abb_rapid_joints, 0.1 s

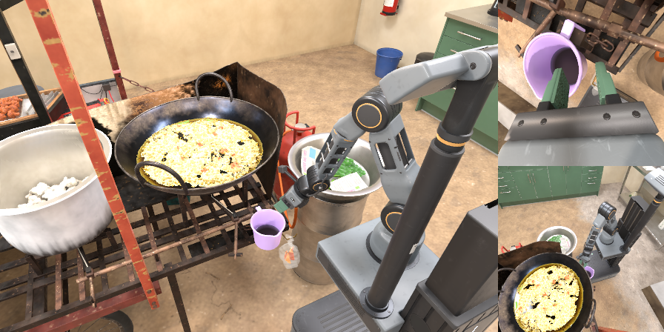R joints -24 24 140 135 24 38, 391 207 162, 37 48 -80, 59 -78 -20, 41. Torso joints 441. Camera -340 658 1064, 70 -31 -64, -41 -91 -1
MoveAbsJ [-24.2,23.5,140.2,135.0,23.8,38.1], vmax, fine, tool0;
g_MoveTo 41.0;
Set_torso [441.3];

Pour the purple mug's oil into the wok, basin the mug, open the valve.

MoveAbsJ [-26.5,27.7,137.0,136.1,21.9,38.5], vmax, fine, tool0;
